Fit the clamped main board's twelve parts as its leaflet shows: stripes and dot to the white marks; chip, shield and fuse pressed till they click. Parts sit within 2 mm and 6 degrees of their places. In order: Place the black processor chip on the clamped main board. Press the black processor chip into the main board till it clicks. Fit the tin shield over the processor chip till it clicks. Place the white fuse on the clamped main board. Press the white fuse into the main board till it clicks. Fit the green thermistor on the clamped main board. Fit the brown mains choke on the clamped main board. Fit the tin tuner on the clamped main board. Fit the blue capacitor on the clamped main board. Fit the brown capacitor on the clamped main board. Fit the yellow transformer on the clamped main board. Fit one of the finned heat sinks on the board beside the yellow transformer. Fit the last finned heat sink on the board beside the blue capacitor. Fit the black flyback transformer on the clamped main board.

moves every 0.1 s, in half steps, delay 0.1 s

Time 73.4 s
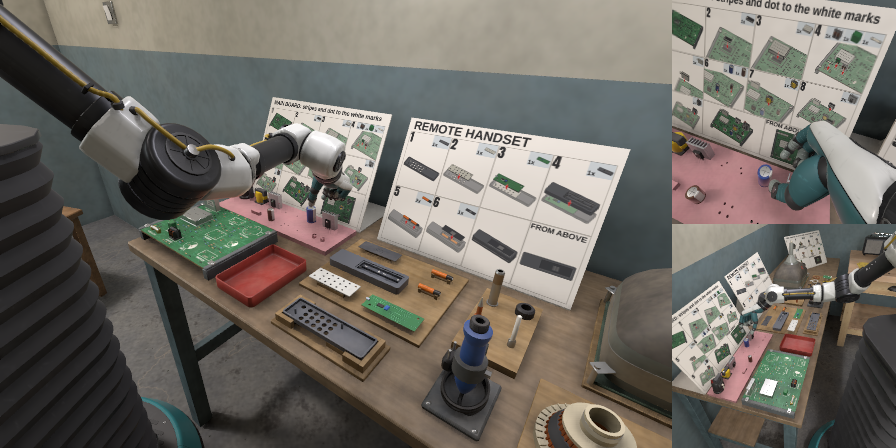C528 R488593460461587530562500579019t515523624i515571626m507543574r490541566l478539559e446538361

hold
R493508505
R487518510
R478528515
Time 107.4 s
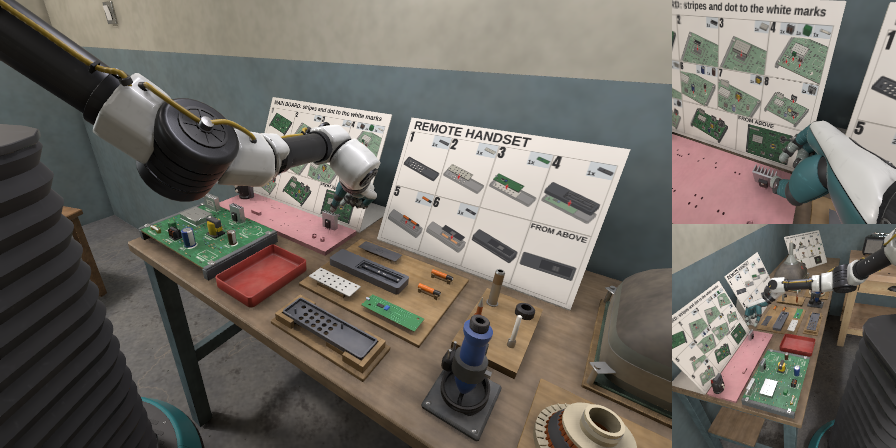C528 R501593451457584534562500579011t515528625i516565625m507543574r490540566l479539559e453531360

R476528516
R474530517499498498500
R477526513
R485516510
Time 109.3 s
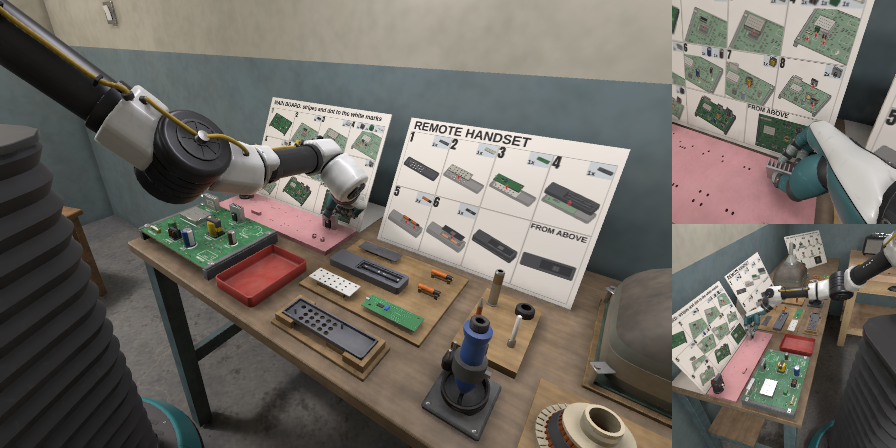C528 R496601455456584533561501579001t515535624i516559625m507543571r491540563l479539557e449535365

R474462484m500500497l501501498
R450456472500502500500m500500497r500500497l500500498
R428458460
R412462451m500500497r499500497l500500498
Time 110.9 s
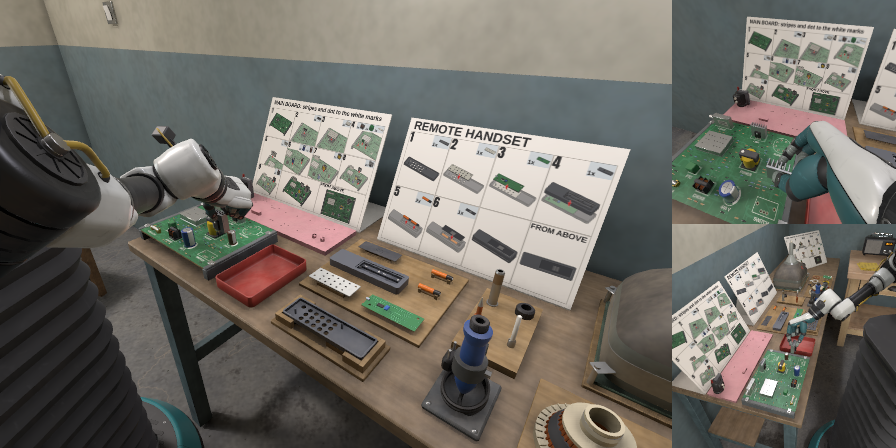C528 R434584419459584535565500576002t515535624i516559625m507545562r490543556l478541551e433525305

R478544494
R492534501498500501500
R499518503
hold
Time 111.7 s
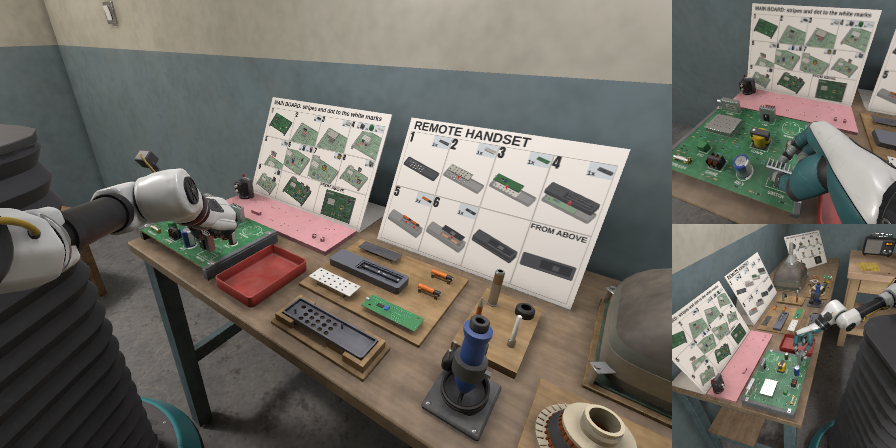C528 R430593417458584535565501576002t515535624i516559625m507545562r490543556l478541551e422532305

R501514504501500497500
R501514504
R499508503
R499506503
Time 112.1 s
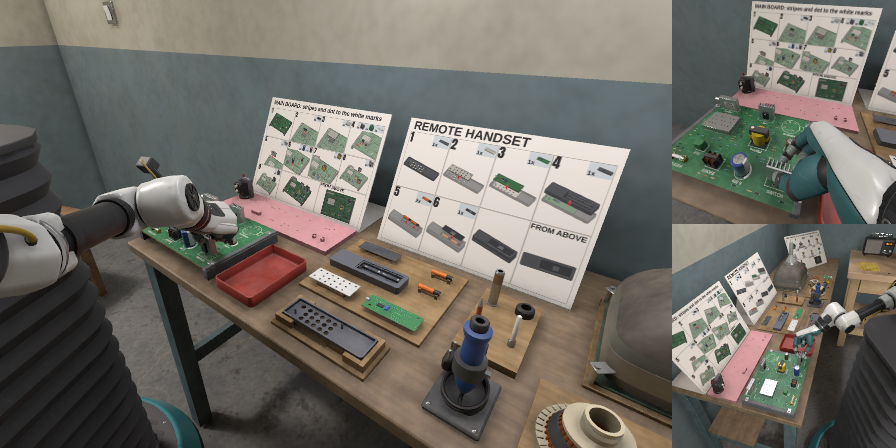C528 R431596417459584535565499576002t515535624i516559625m507545562r490543556l478541551e419534305

R499506503
R499506503
R498504501
hold
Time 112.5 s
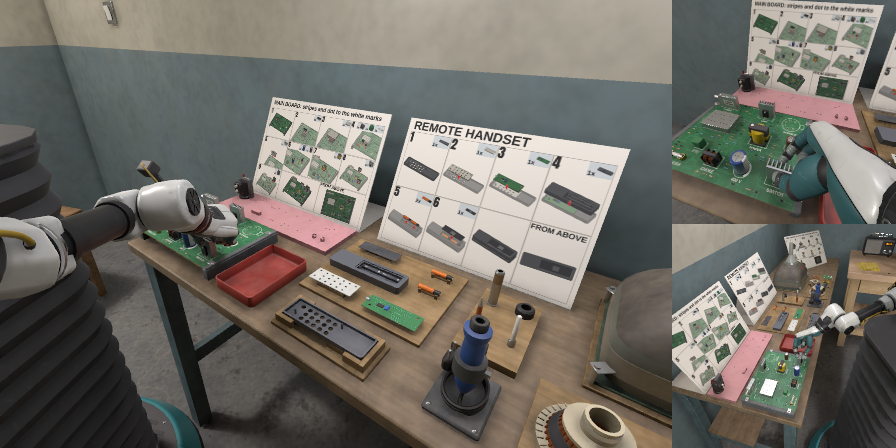C528 R431597417459584535565499576002t515535624i516559625m507545562r490543556l478541551e418535306

R499500503
R499500503
hold
hold
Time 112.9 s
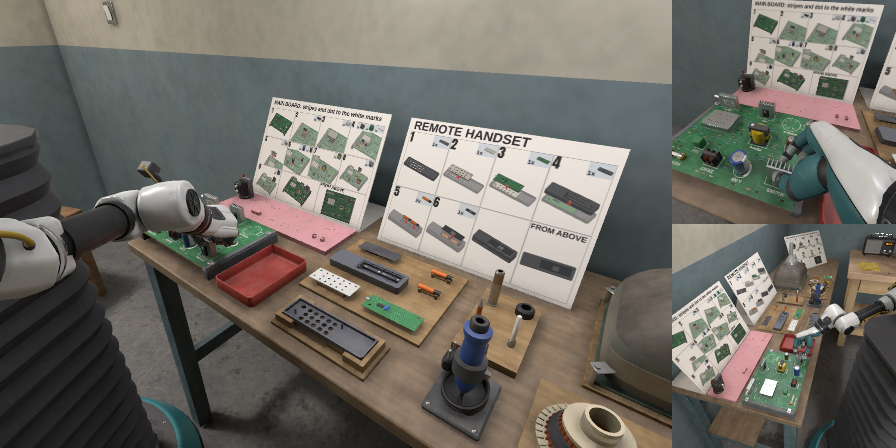C528 R431597417459584535565499576002t515535624i516559625m507545562r490543556l478541551e418535306

R498498501t501506498i501494498
Rt500499500i500499500
R498496501t500498500i500502500
R499494503t500496500i500504500
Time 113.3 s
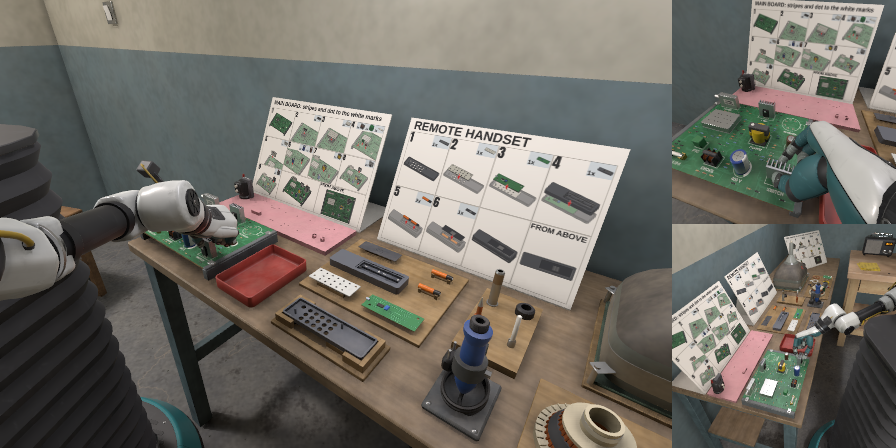C528 R430597417459584535565499576004t515533624i516560625m507545562r490543556l478541551e418535305

R499484503t500489500i499511500m500500502r500499502l500499501
R498472505501496497500t500478500i499521500m500499507r500497503l501497503
R497464520502488488500t500482500i500517500m499500507r500498506l501498505
R497462540501478480500m499500506r500499504
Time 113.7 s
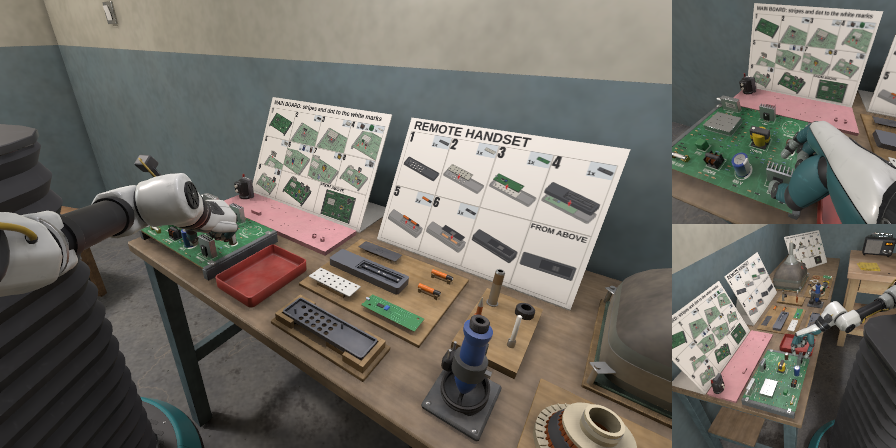C528 R431593418461585534562497578032t515515624i515580625m507544568r490540560l479539554e421533305

R496468555501472476500m500500505l500500502
R496476562502470473500i500501500m500499504r500500502l500500502
R497484563502472473500
R498486565502472473500r500500502
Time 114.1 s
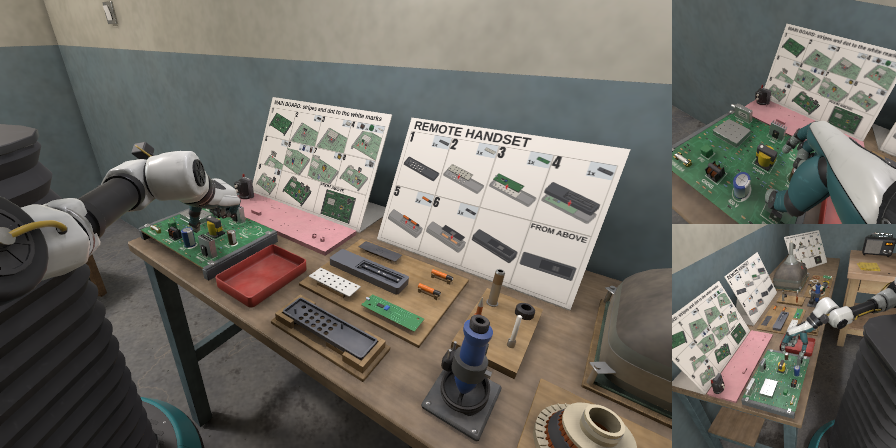C528 R430588429470591529544486589036t515511624i515582625m506543574r490540563l478539557e420541315

R498490565501470476500r500500502l501500502
R497490563501470476500r500500502
R497490563502470473500r500500502
R495492564502472473500l500500501
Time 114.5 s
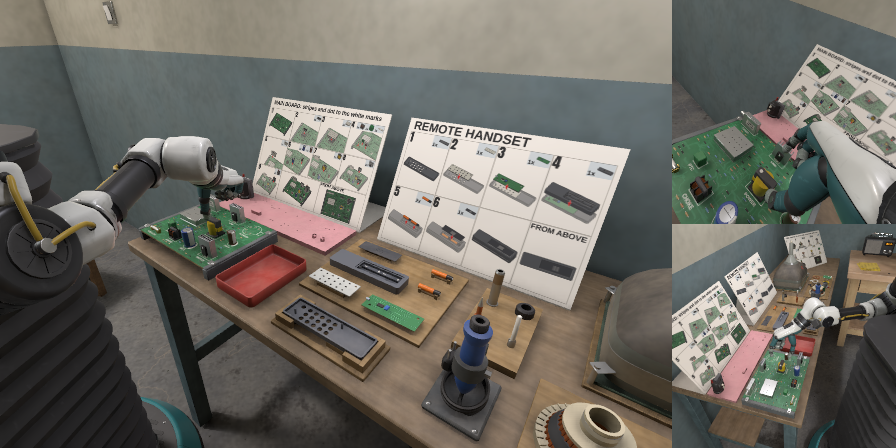C528 R430587442481595525521479595037t515511624i515582625m506543574r490540565l479539559e417550329

R495494564502472473500
R495494564502470473500
R496494562502470473500
R497494563503472475500
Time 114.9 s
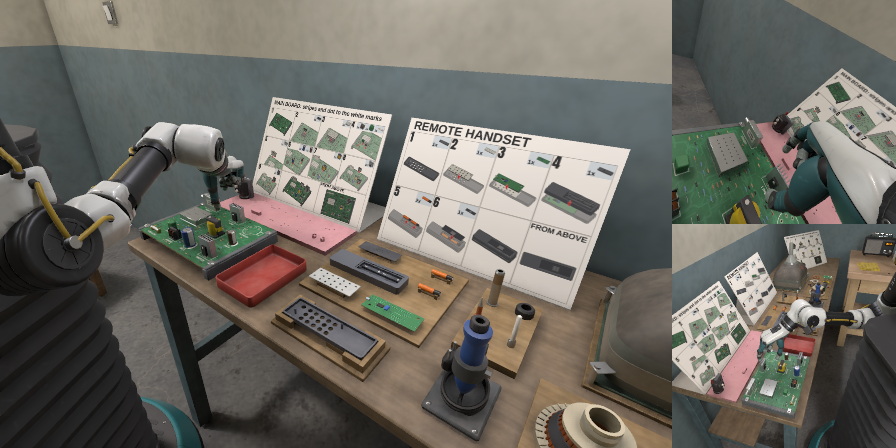C528 R430586455494597524497476597037t515511624i515582625m506543574r490540566l479539560e412555344

R497496563503472475500
R496496562502470473500
R496494560500470474500
R496494562502470473500
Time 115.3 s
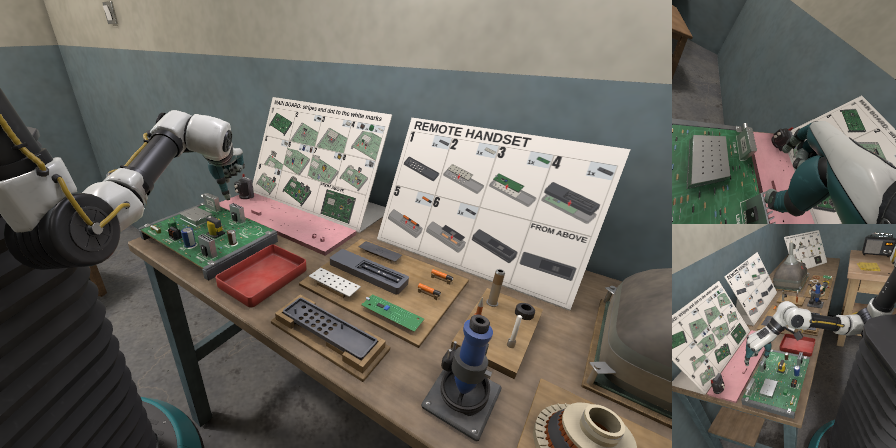C528 R430586468506596526472477593037t515511624i515582625m506543574r490540566l479539560e408557360

R496496562503472475500
R496496562503472475500
R496496562502472473500
R496498560502470473500
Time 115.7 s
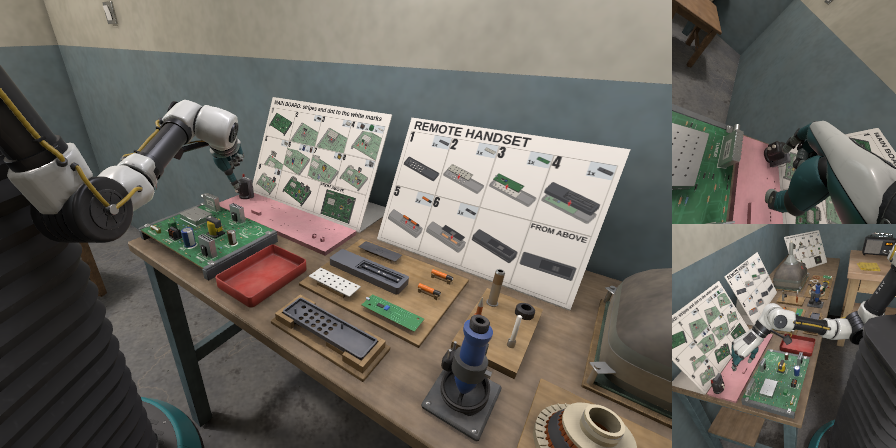C528 R430585480518594530450482585037t515511624i515582625m506543574r490540566l479539560e406556375

R496498560502470473500
R496498560502472473500
R498500559502472473500
R497504557503472475500
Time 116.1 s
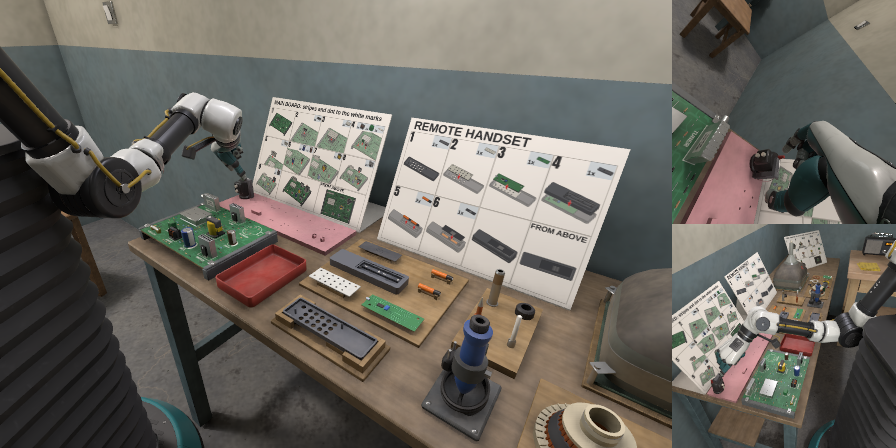C528 R430586493528589536431492572037t515511624i515582625m506543574r490540566l479539560e404552388

R496508545503476480500
R495510530500482485500
R498504516501490491500
hold
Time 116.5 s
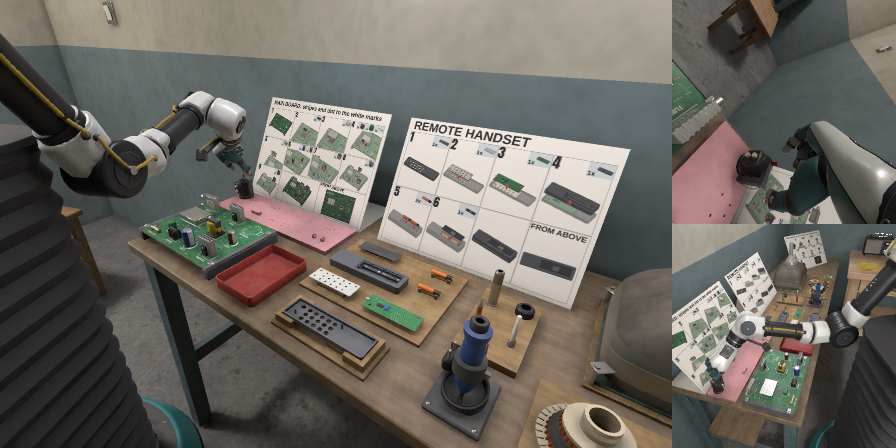C528 R430588501533585541422500562037t515511624i515582625m506543574r490540566l479539560e403548396

hold
hold
hold
R499510498
R502522499
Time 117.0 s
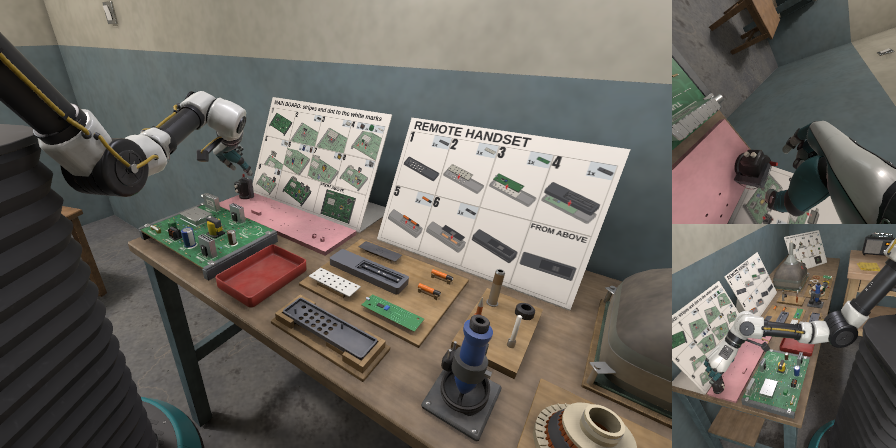C528 R430589501533585541422500562037t515511624i515582625m506543574r490540566l479539560e403548396

R503534503500502500500
R505536507
R504530505
R503518503
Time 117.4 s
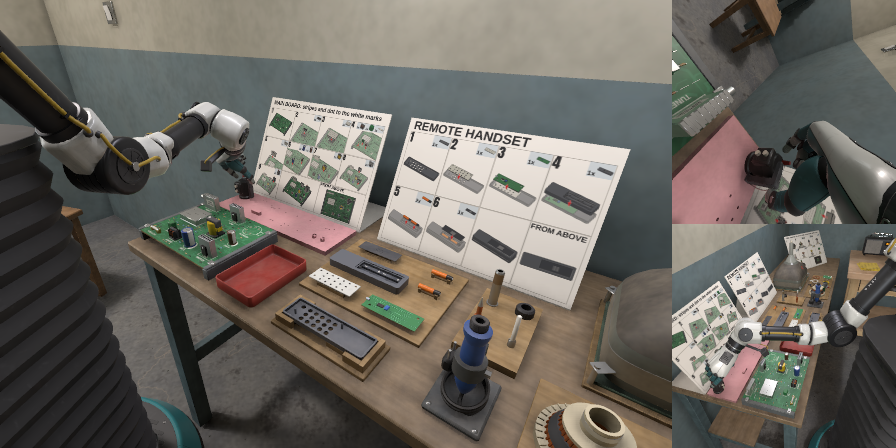C528 R431596502533585541422500563037t515511624i515582625m506543574r490540566l479539560e404548397

R501506502
hold
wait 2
R497498499t500505500i500495500
R496498500
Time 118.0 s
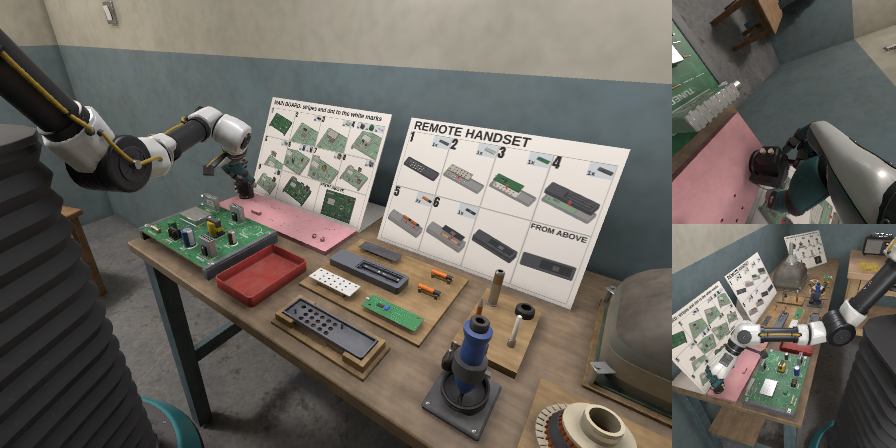C528 R432598502533585541422500563036t515511624i515582625m506543574r490540566l479539560e404547397

Rt500505500i500495500
Rt500504500i500501500
Rt500505500i500495500
Rt501515498i501484498m500500498r500500498l500501498
Rt502525494i503473494m500500497r500500497l501500497
